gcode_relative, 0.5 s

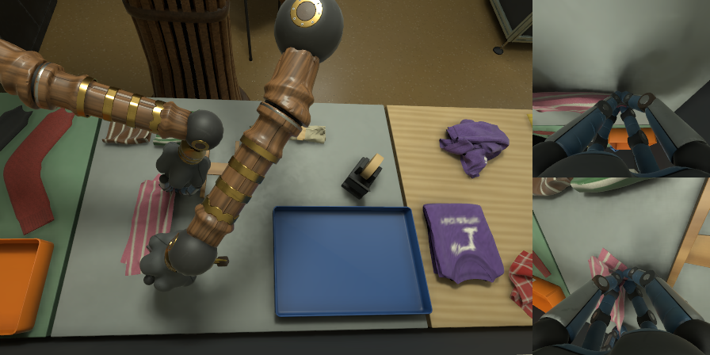R 606 58 35, 8 -41 -91, 71 66 -24, 0, tips 0 -7 181, 14 3 182, 3 13 179, -11 1 182. L 824 54 33, 0 -43 -90, 71 63 -30, 4, tips 0 11 181, 9 1 183, -1 -13 181, -10 -3 184. Base. Camera 890 266 800, -37 7 -93, 1 100 7

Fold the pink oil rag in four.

T1 G91 G1 X0.1 Y1.2 Z1.2 A0.6 B0.7 C-0.5 S36.8
T1 M100 (thumb) 0.0 -54.0 16.9
T1 M100 (index) 58.6 -0.6 27.3
T1 M100 (middle) -0.4 52.8 25.6
T1 M100 (ring) -62.7 -0.3 30.1
T2 G91 G1 X0.5 Y1.9 Z0.4 A0.6 B-0.2 C0.0 S37.1
T2 M100 (thumb) 0.0 49.4 19.0
T2 M100 (index) 66.3 0.1 27.8
T2 M100 (middle) 0.0 -58.1 27.4
T2 M100 (ring) -66.8 0.0 28.4
